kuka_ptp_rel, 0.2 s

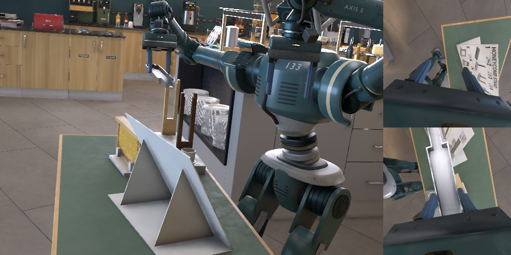R joints 129 90 -95 117 -60 101 -34, 327 -349 373, 14 36 -92, 94 -35 1, 51. L joints -22 127 50 108 130 -98 -86, 360 273 427, -1 0 -100, 76 -65 -1, 76. Torso joints 427. Base. Camera 1153 999 598, -57 -78 -26, -82 57 9

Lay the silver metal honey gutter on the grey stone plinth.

R: PTP_REL {A1 5.28, A2 7.05, A3 1.01, A4 2.66, A5 1.96, A6 7.38, A7 -0.54}
R: GRIP(41.4)
L: PTP_REL {A1 0.09, A2 0.13, A3 0.09, A4 -0.30, A5 0.16, A6 -0.23, A7 -0.10}
SET_torso({t1 -2.0})
